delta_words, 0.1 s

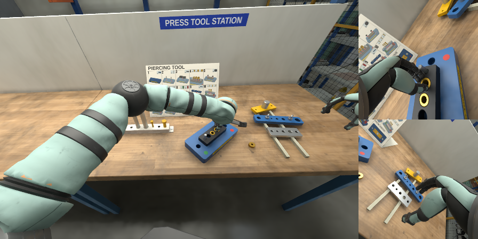R 511 297 305, -1 100 0, -2 0 100, 64, tips 13 1 104, 20 78 105, 6 78 105. L 169 444 414, 0 100 0, -20 0 -98, 15, tips 13 -25 106, 20 -53 106, 5 -52 105. Base. Camera 515, -2 68 73, 100 3 0

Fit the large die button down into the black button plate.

R left 1 up 2 near 2 tipaway 0 open 1t500500500i500500500m500500500 L up 10 near 2 tipaway 0 open 1t500499499i500499500m500500500 B500500500
